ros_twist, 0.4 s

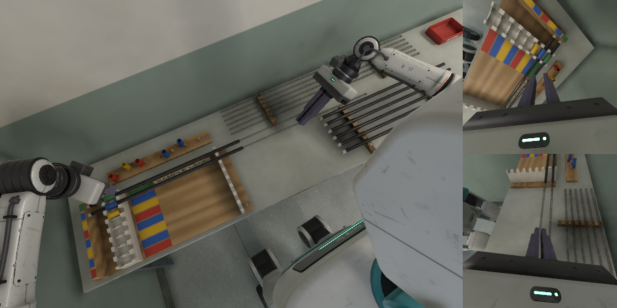R 462 -207 68, -7 72 -69, 97 -11 -21, 6. L 534 398 169, 20 -2 -98, 76 63 14, 20. Base. Camera 201 147 775, 37 -13 -92, -50 -86 -8

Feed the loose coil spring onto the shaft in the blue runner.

right_twist: {linear: {x: 0.024, y: 0.229, z: 0.002}, angular: {x: 0.00, y: 0.00, z: 0.00}}
right_gripper: {position: 0.000}
left_twist: {linear: {x: 0.000, y: 0.000, z: 0.000}, angular: {x: 0.00, y: 0.00, z: 0.00}}
left_gripper: {position: 0.020}
cmd_vel: {linear: {x: 0.000, y: 0.000}, angular: {z: 0.000}}
